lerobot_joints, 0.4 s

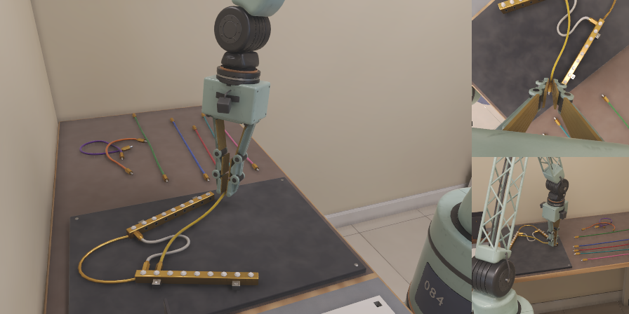R joints 38 25 129 19 25 -99, 509 -317 66, 11 8 -99, 69 -73 2, 11. Torso joints 7. Base. Camera 751 384 547, -31 -82 -48, -94 34 2
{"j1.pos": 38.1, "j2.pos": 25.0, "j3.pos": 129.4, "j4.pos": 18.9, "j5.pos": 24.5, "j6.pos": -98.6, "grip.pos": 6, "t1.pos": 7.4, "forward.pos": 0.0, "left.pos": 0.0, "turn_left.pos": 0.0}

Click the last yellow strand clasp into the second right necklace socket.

{"j1.pos": 36.7, "j2.pos": 24.4, "j3.pos": 125.8, "j4.pos": 16.0, "j5.pos": 30.4, "j6.pos": -122.6, "grip.pos": 0, "t1.pos": 7.4, "forward.pos": 0.0, "left.pos": 0.0, "turn_left.pos": 0.0}
